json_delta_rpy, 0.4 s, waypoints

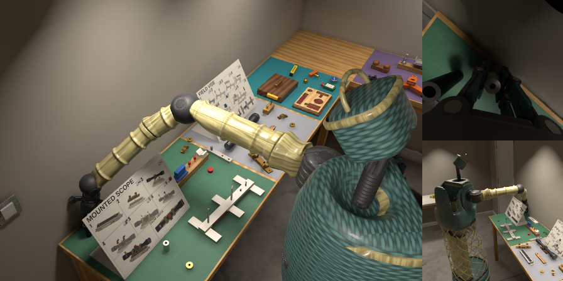R 916 -427 27, 22 -5 -97, -17 -99 1, 22. Base. Camera 426 564 1347, -2 -75 -66, -100 2 1

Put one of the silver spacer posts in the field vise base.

{"arm": {"position": {"x": -7.4, "y": 4.4, "z": 39.8}, "grip": 0.00}, "base": {"forward": -0.1, "left": 0.0, "turn_left": 0.0}}
